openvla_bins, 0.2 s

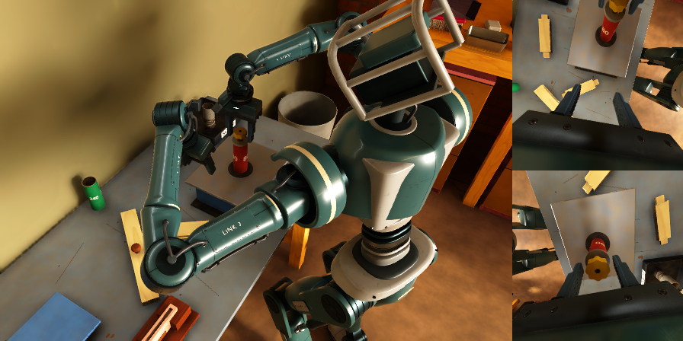R -45 -102 1157, -2 71 70, -90 -32 29, 54. L -140 -16 1014, 15 45 88, 87 36 -33, 60. Base. Camera 991, 2 -71 -71

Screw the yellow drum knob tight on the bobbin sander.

128 127 127 128 128 128 133 128 128 128 128 128 128 138 128 128 128
